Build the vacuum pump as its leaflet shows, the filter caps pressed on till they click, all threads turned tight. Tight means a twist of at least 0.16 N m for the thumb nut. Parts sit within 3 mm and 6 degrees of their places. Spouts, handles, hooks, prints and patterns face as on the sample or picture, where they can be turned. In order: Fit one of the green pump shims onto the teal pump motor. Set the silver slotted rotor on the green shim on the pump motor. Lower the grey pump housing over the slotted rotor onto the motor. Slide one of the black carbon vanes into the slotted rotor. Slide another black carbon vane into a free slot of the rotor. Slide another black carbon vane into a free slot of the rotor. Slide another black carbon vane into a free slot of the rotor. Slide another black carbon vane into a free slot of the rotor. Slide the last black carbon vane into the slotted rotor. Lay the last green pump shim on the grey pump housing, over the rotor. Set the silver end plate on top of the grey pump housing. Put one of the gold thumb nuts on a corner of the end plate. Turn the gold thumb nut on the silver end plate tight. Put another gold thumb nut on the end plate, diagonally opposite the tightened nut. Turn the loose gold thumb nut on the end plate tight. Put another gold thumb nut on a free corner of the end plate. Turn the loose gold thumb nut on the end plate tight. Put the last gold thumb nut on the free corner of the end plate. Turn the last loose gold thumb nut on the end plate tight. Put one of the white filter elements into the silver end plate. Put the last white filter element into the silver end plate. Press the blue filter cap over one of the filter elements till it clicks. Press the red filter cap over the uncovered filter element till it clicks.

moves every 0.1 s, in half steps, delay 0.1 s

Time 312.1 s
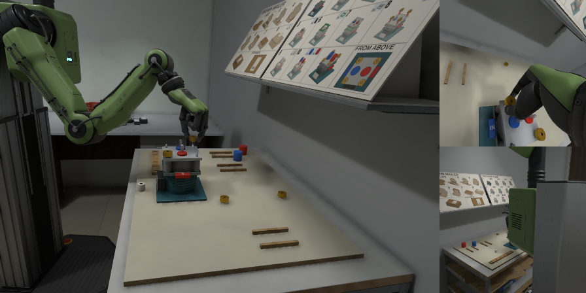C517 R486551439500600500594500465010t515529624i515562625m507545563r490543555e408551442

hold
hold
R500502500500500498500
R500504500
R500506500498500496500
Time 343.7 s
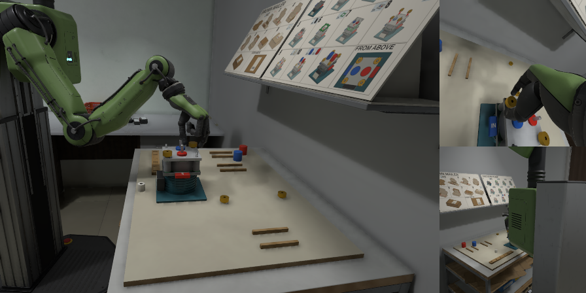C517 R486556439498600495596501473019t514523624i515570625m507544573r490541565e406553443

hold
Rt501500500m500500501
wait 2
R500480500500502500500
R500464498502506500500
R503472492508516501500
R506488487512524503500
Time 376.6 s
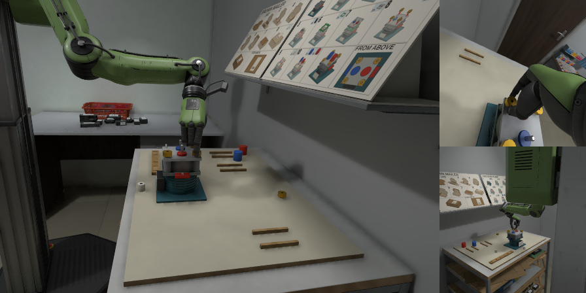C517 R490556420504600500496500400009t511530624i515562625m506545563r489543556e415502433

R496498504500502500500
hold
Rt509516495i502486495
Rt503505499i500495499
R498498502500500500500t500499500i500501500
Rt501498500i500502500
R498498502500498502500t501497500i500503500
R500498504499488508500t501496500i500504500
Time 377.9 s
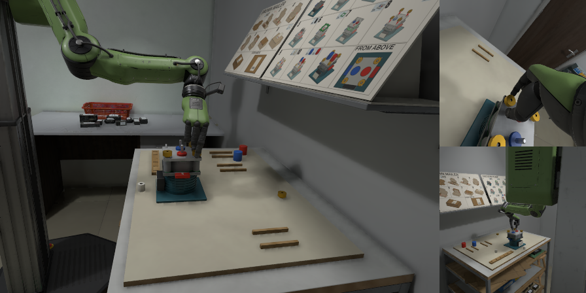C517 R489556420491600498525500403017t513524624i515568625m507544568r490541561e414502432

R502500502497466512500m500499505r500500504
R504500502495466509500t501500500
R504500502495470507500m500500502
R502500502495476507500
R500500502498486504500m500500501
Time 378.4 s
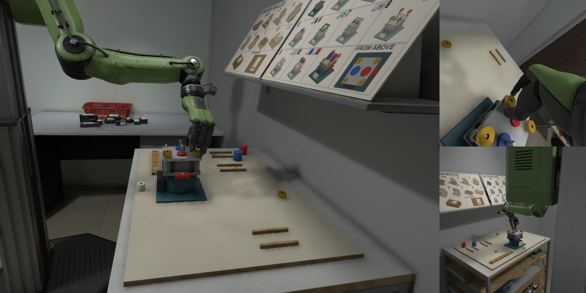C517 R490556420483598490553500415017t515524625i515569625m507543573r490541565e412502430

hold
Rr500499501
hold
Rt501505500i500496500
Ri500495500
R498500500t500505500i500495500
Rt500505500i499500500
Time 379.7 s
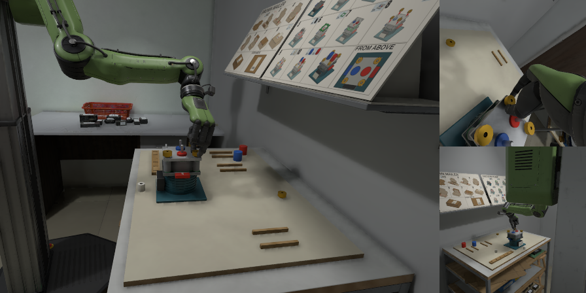C517 R490556420484598491550500413008t514531624i515564625m507543572r490540564e412502430

R498500500503528492500t505527490i505474490m500500497r500500497
R496500498503530490500m500500497r500500497
R496500500503530490500m500500497r500500497
R498500500503530490500t508527490m500500497r500501497
R500500500503528490500
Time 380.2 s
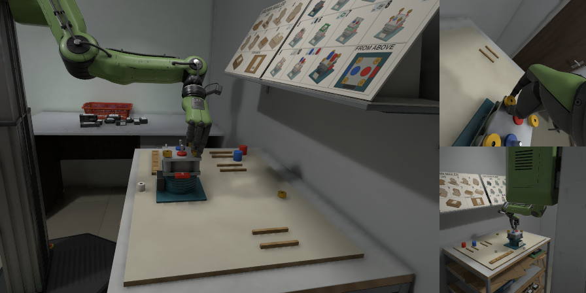C517 R490556420492600498522500403007t511531624i516563625m507543566r490540559e414502432

R500500502501524490500m500500497r500501498
R500500502501520492500t511527489i504476490m500501498r500501498
R500500500501512494500
R502500502500504498500
R506500501500494502500t512526490i494475489m500501499r500502499
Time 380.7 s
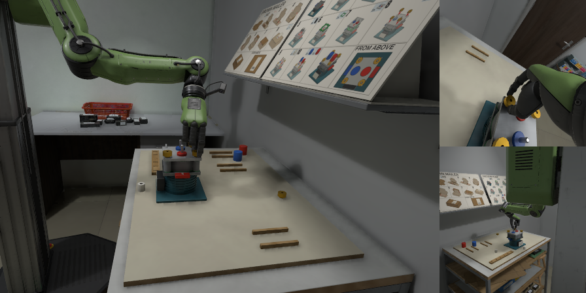C517 R489556420498600500507500400005t511532623i527561625m507544564r490542556e415502433

R508502501499484506500t512526490i493474488
R508500501499480508500
R504502500499482508500t514527489i498474488
R504500502500488504500t515527489i501475490
hold
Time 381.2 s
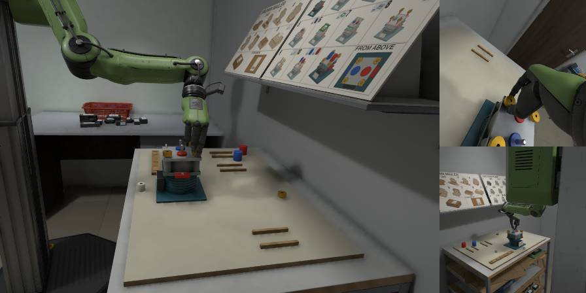C517 R489556420493600498520500402008t512531624i518563625m507545563r490544555e414502432

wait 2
R502502500500500500500
hold
Rt514527489i501474489
hold
Rt509517494i501484494
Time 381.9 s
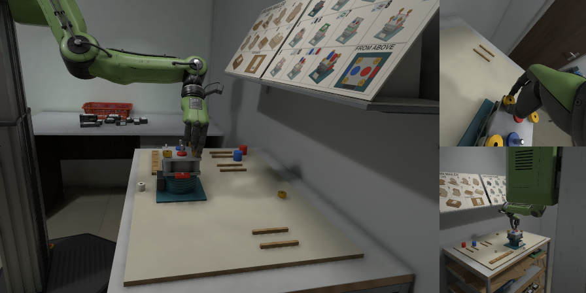C517 R489556420492600498522500402008t514531624i516563626m507545563r490544555e414502432

Rt501503499i502497499
Rt499499500i502501500
Rt500498500i502502500
Rt501497500i501503500
Rt502494500i501505500m500499502r500499502
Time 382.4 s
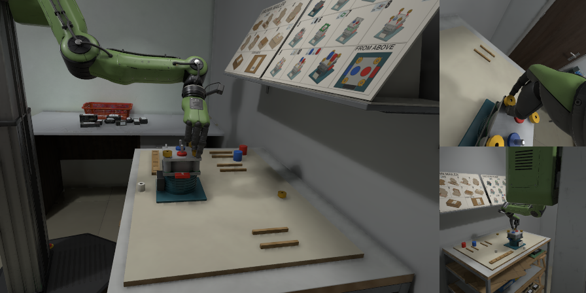C517 R489556420492600498521500402013t513528624i519566626m507545563r490544555e414502432

Rt502494500i499505500m500499505r500498506
Rt501497500i498502500m500498507r500497506
Ri497500500m499499507r500498506
Rm499500506r500499505
hold
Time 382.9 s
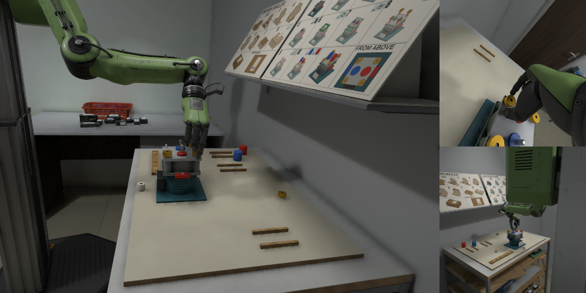C517 R489556420492600498521500402019t515523624i516570626m506543571r490540563e414502432

Ri499500500r500500502
Rm500500501
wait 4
R500474502498500502500
R506450501496500504500
R521432492495496507500
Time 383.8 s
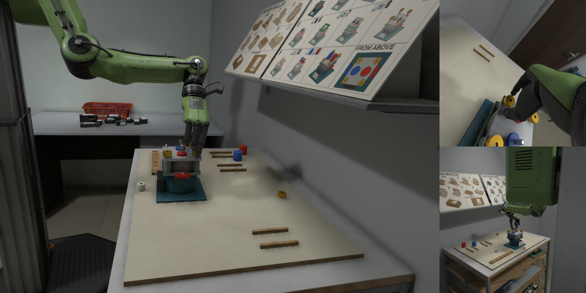C517 R489552420491600497521499402019t515523624i515571626m506543574r490540566e415500431

R536426482497492512500
R545426473501492512500
R550428465501492510500
R551430461503492508500
R547430459505492507500
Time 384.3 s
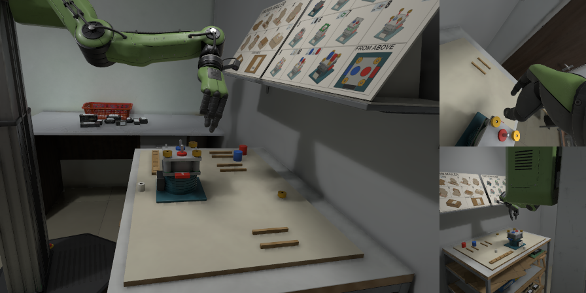C517 R500533413482598496528501404019t515523624i515571626m506543574r490540566e429489432

R543428457506492505500
R539426454508492503500
R533426455510492503500
R525424455510490503500
R520422452510490501500
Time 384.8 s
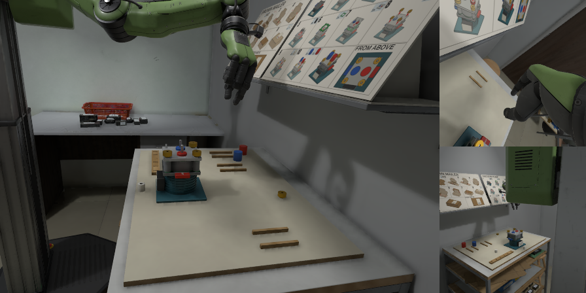C517 R511513401478597502535510407019t515523624i515571626m506543574r490540566e440472432

R514420449512490499500
R510420449514488500500
R504426450516488498500
R499442458515492496500
R496458467511494495500
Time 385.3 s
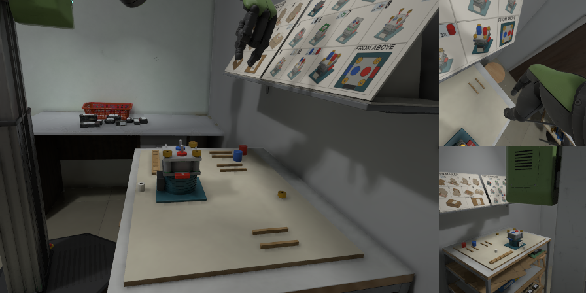C517 R513492388478597513545522413019t515523624i515571626m506543574r490540566e445452428

R498478484
hold
R502500500500500500500
hold
hold
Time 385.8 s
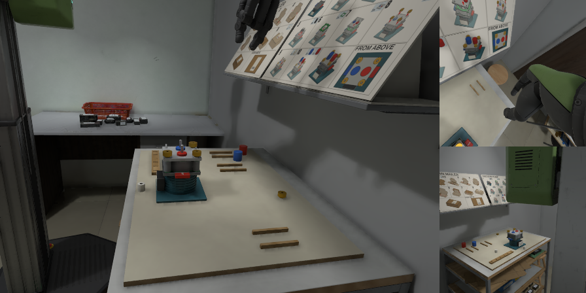C517 R513488385479596516547524415019t515523624i515571626m506543574r490540566e444448427

hold
R498502502
R500510502e500510500
R500518502e500520500
R500524500e500528500
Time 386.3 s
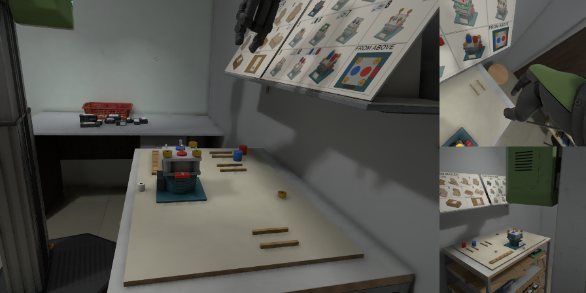C517 R513490385479596516547524415019t515523624i515571626m506543574r490540566e444451427

R500530500e500532500
R500536500e500536500
R500542500e500540500
R500548502e500542500
R500548502e500544500
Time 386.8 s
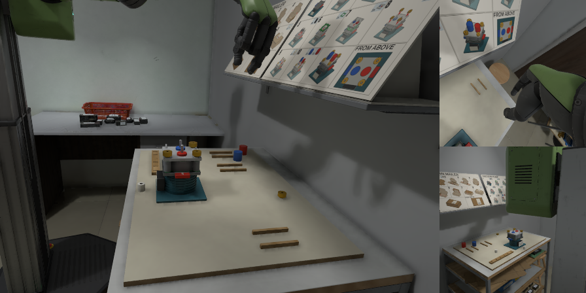C517 R513501385479596516547524415019t515523624i515571626m506543574r490540566e445461427

R500548500e500544500
R498546500e500544500
R498542500e500544500
R500542500e500544500
R500542502e500544500
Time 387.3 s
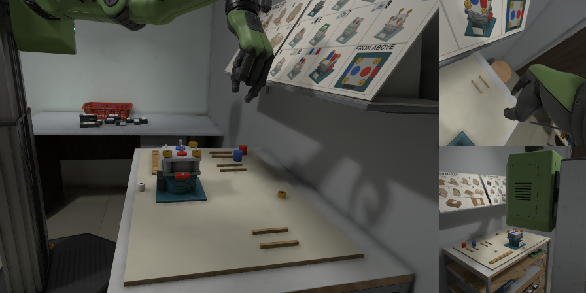C517 R513515385479596516547524415019t515523624i515571626m506543574r490540566e445473427

R500542502e500544500
R500542500e500544500
R498544500e500544500
R498544500e500544500
R500546502e500544500
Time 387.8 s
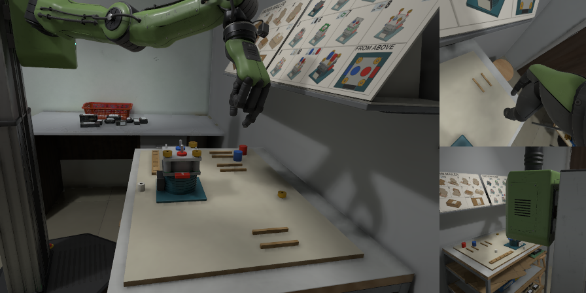C517 R513526385479596516547525415019t515523624i515571626m506543574r490540566e444486427

R500542502e500542500
R500542502e500542500
R498540500e500542500
R498542500e500544500
R500544500e500544500
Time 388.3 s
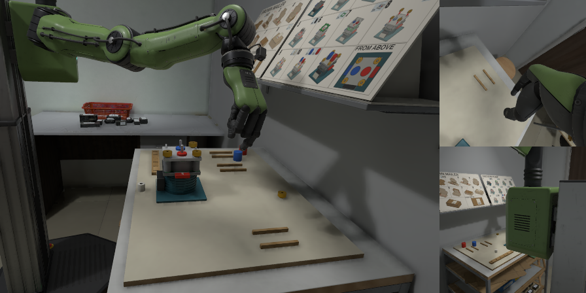C517 R513538385479596516547525415019t515523624i515571626m506543574r490540566e444498427

R500546502e500544500
R500544502e500544500
R500544500e500544500
R498542500e500544500
R498544500e500544500
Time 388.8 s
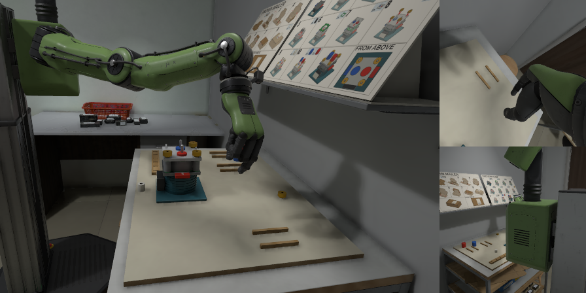C517 R513551385479596516547525415019t515523624i515571626m506543574r490540566e445510427

R500544500e500544500
R500544502e500544500
R500542502e500544500
R500544502e500544500
R498544500e500542500
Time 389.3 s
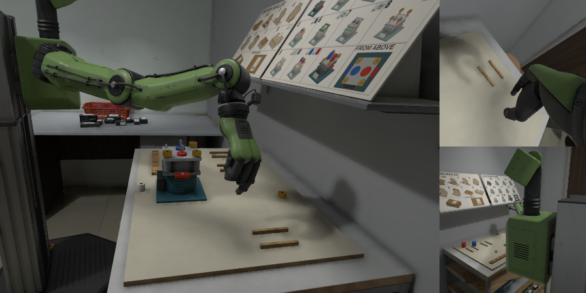C517 R513563385479596516547524415019t515523624i515571626m506543574r490540566e445523427

R498544500e500542500
R500542500e500542500
R500540500e500542500
R500536502e500542500
R500528502e500540498
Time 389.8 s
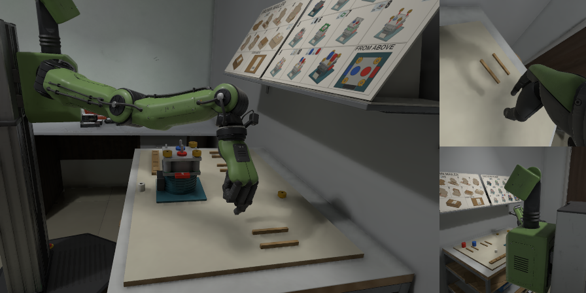C517 R513575385479596516547524415019t515523624i515571626m506543574r490540566e444534427

R498522500e500528498
R498514500e500516500
R500508500e500508500
hold
hold
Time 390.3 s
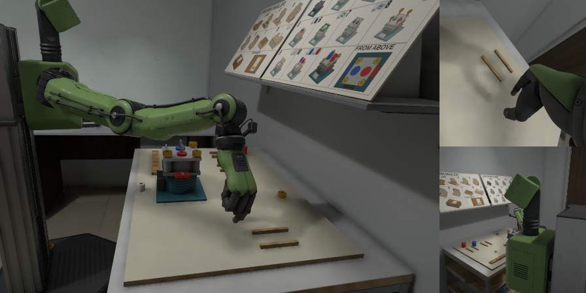C517 R513578385479596516547524415019t515523624i515571626m506543574r490540566e444539427

hold
B500500505
B500500519
R502500504 B500500538
B500500551
B500500555
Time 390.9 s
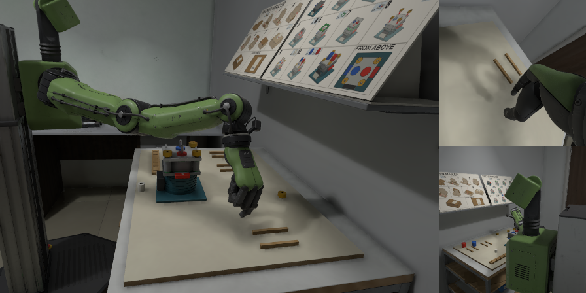C517 R524578403478596514555524420019t515523624i515571626m506543574r490540566e451539438

R500500502 B500500549
B500500534
R498500496 B500500514
R499498492
hold
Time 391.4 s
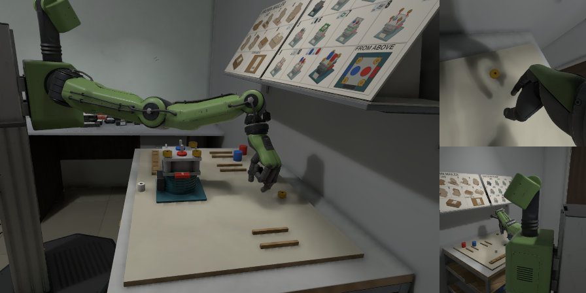C517 R533578423476596511563524427019t515523624i515571626m506543574r490540566e457539450

R500500500
hold
hold
hold
R512494503501494494500
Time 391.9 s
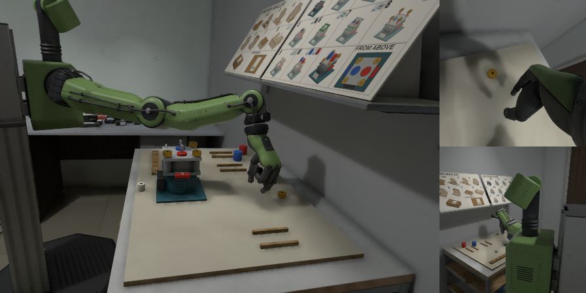C517 R533578422476596512563524426019t515523624i515571626m506543574r490540566e457539450

R528488505499486488500
R541486509498480484500
R549490512498478480500
R553504512494476479500
R553518512490478479500
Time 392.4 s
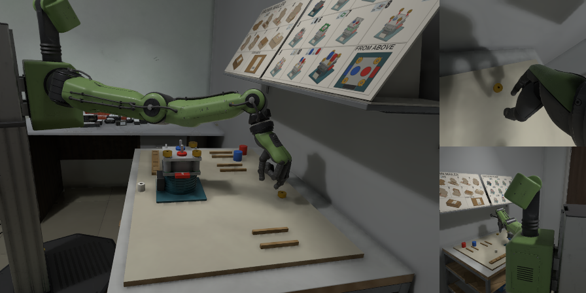C517 R546577425491600505580510441019t515523624i515571626m506543574r490540566e458535452

R545522511490484481500
R531520508492490485500
R516512502
R504504500498498498500
hold
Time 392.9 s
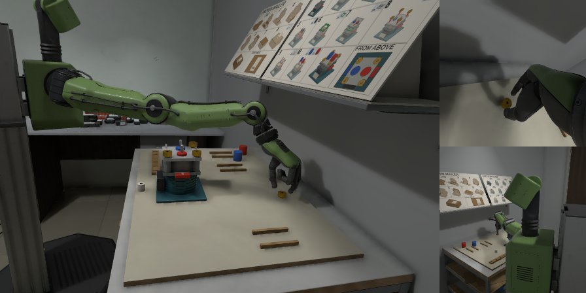C517 R552580426500600500584500446019t515523624i515571626m506543574r490540566e459536454

hold
R502516500
R502532502502502500500
R500526502502502500500
hold
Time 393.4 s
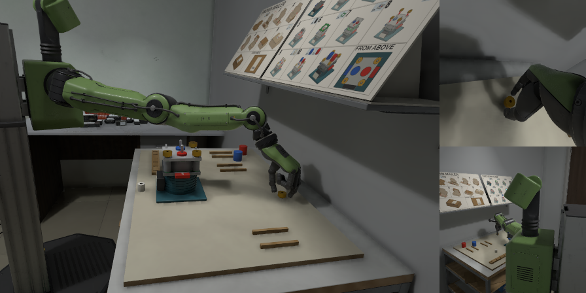C517 R552585426500600501584500445019t515523624i515571626m506543574r490540566e459537455

hold
hold
Rt500504500i500494499
hold
Rt500504500i500495500
Rt500504500i500497500
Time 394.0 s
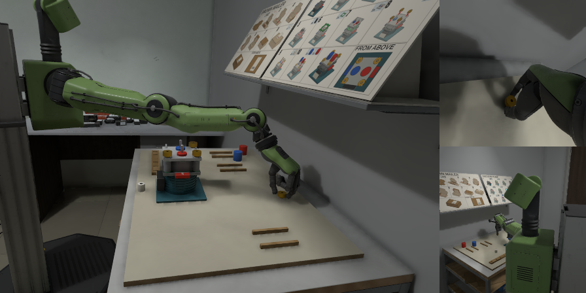C517 R552585426500600500584500445012t515527624i515565625m506543574r490540566e459537455

Ri500496500
Rt500504500i500495500
Rt500502499i500497499
Rt500508498i501493498m500500498r500500498
Rt501513496i502488496m500500497r500500497
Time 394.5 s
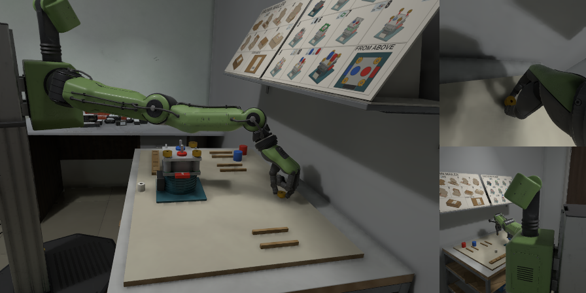C517 R552585426500600501584500445010t515529624i515563625m506543573r490540565e459537455

Rt501514496i502488496m500500497r500500497
Rt501514496i502487496m500500497r500500497
Rm500500497r500500497
Rm500500497r500500497
Ri502487496m500500497r500501497
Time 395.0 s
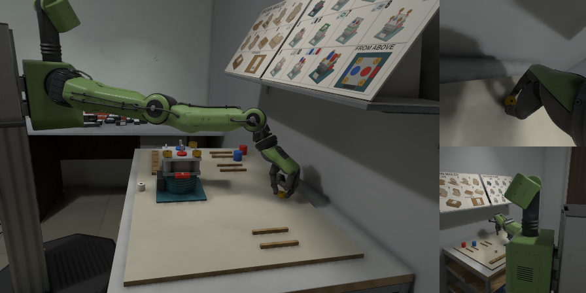C517 R552585426500600501584500445008t515530624i516563625m506543568r490540560e459537455

hold
R500488500m500500497r500501498
R500466500496502498500
R502444484491504493500
R499432458485508486500m500501498r500501499
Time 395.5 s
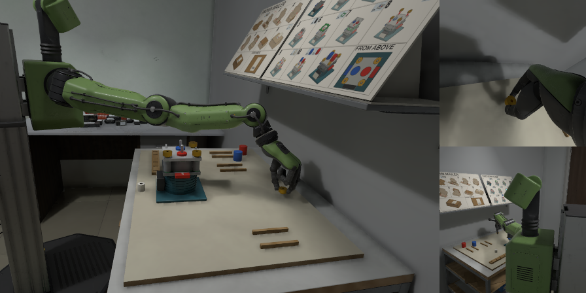C517 R553578424503600497583496444008t515530624i516563625m506544565r490542557e458539453

R495428435484512480500
R493434423482514478500
R489440416482514478500
R488442414483514476500
R487446416481514474500
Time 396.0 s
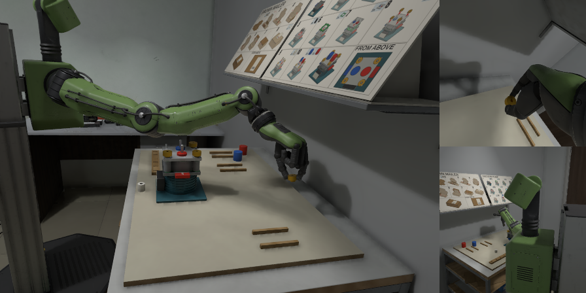C517 R551560403521596480572471437009t515530624i516563625m506545563r490542556e453543441

R485450418479512473500
R487456422477510473500
R490466430477506471500
R495478441477502471500
R499492454479494471500
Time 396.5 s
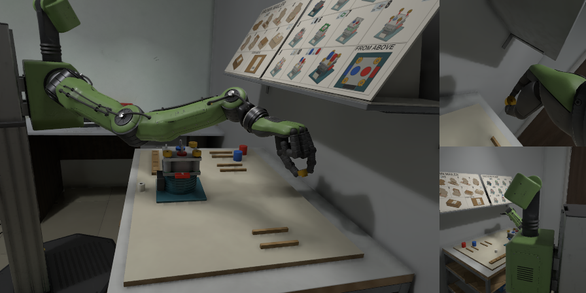C517 R549549382542580458555441442009t515530624i516563625m506545563r490542556e443544426

R506508468483486476500
R508524481486478480500
R509532491491472487500
R506534497495466493500
R504534502498464500500
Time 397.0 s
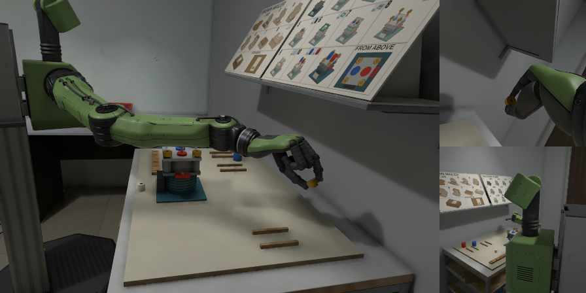C517 R552555377564567462555426462009t515530624i516563625m506545563r490542556e434539415

R501528508502464504500
R499522512503464508500t502513497r500501499
R496512518503464512500
R494504521504466515500
R491494525504466515500
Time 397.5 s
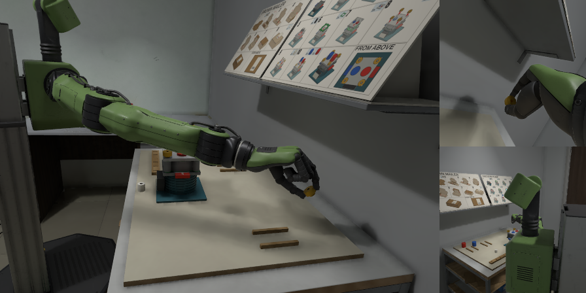C517 R551560381567573486571432482009t516530624i516563625m506545563r490543555e433531414

R489490527502468514500
R491488523501476512500
R492490517501484508500
hold
R498498502500498502500
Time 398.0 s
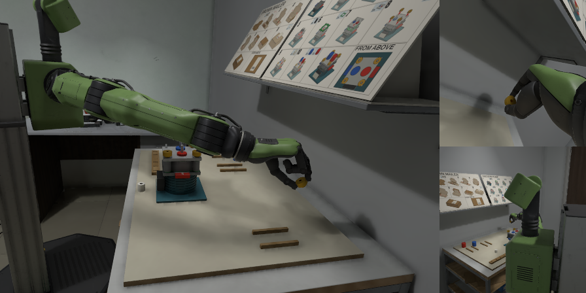C517 R549558387561579500579439496009t516530624i516563625m506545563r490543555e435526415

hold
hold
B500500498
B500500489
B500500475
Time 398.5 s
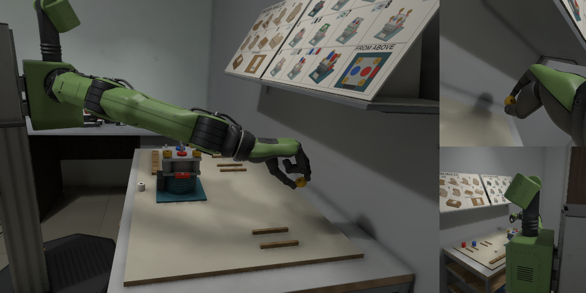C517 R548558385560580499580440495009t516530624i516563625m506545563r490543555e434526414

R498500496 B500500460
B500500448
R496500496 B500500439
B500500433
B500500429
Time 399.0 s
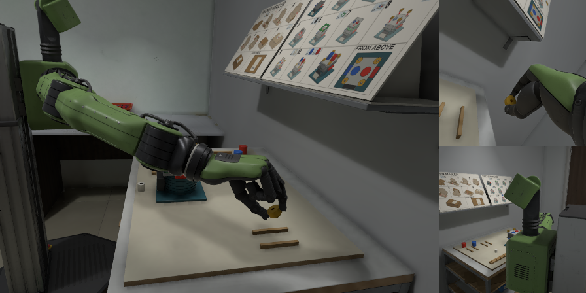C517 R520558344559580487577440479009t516530624i516563625m506545563r490543555e414526397

B500500427
R500498500 B500500429
B500500435
B500500443
R502498502 B500500453
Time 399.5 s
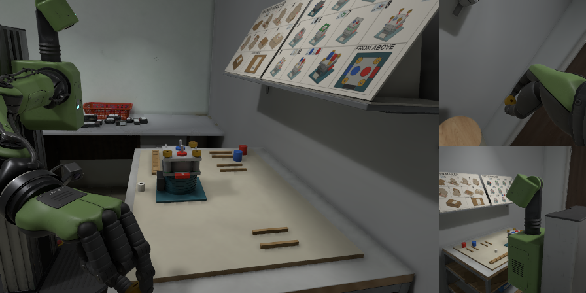C517 R473558303554580472569439460009t516530624i516563625m506545563r490543555e385526381

B500500465
R504498502 B500500480
hold
R506500505
hold
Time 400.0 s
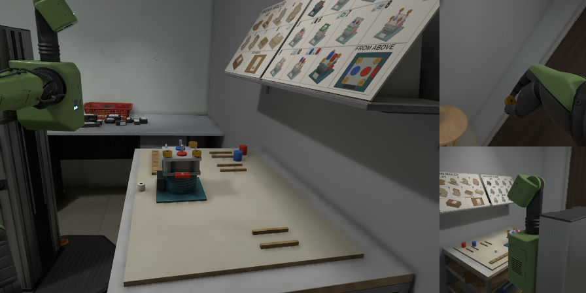C517 R460558295552580469566439455009t516530624i516563625m506545563r490543555e376526378

hold
hold
R512496517500490502500
R524494539500480504500
R530494554501472506500
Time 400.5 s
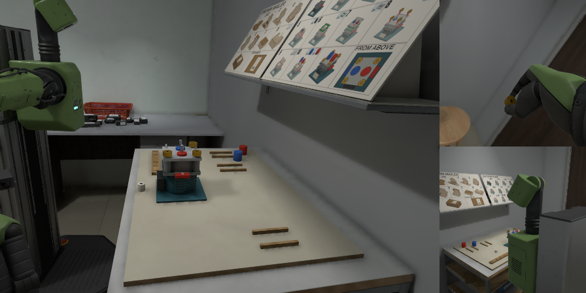C517 R464557301553581474571441462009t516530624i516563625m506545563r490543555e377525378

R531494564501468508500
R530494570501464510500
R528494572499464510500
R524496573499464510500
R522496575501464510500
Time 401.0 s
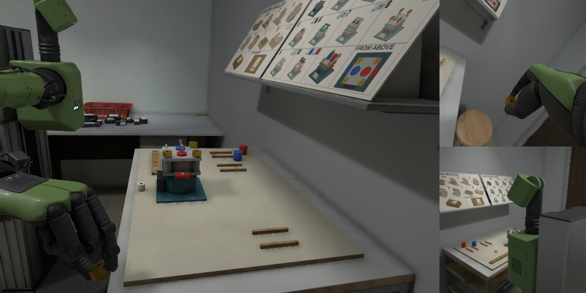C517 R472556320551586491585448489009t516530624i516563625m506545563r490543555e379521379

R519494577499464510500
R519492579499464510500
R519490583499464510500
R518490587499464510500
R518488591499464508500
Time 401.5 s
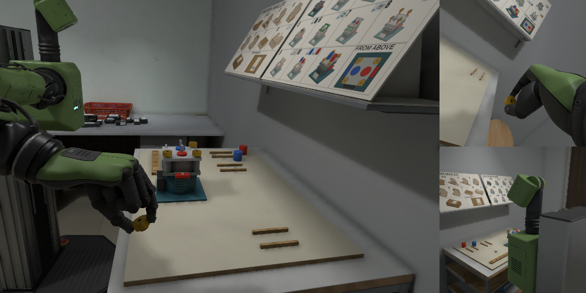C517 R476555341544590505588456517009t516530624i516563625m506545563r490543555e382514380

R517486595499464508500
R515482598499464508500
R515482602497464510500
R513482602497464510500
R508484604497466508500
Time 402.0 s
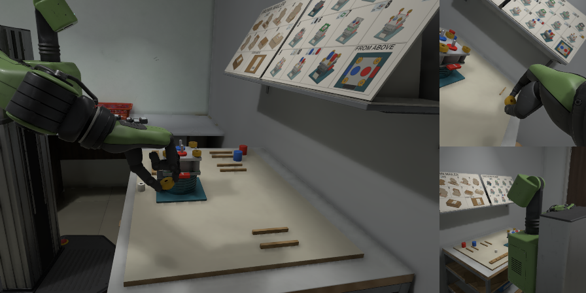C517 R481551368532593516581464547009t516530624i516563625m506545563r490543555e387505384

R502484603497466508500
R498484604497466508500
R494484606495468507500
R490486606495468509500
R484488605493468509500
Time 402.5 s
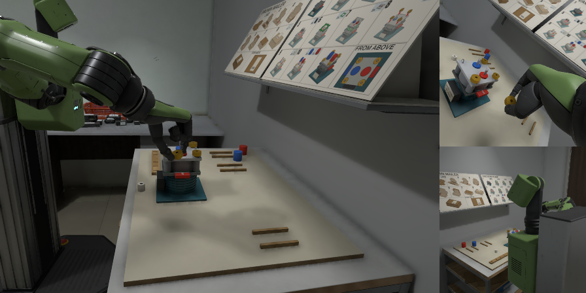C517 R480547400517597519562474574009t516530624i516563625m506545563r490543555e391495390

R478492604491466509500
R472496602491466509500
R467498597489468509500
R464502588487468509500
R463506578485468508500
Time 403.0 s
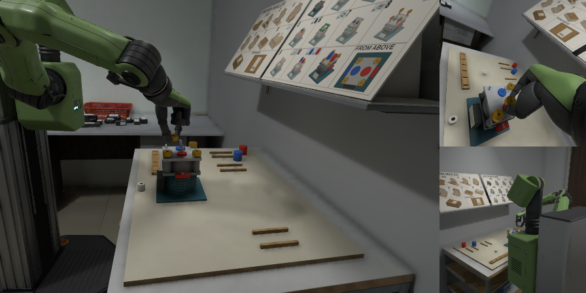C517 R472546424505599513540487591009t516530624i516563625m506545563r490543555e394482399

R466512565483468506500
R474516549483470504500
R485520526488478503500
R493522509494486501500
R498514502498492500500
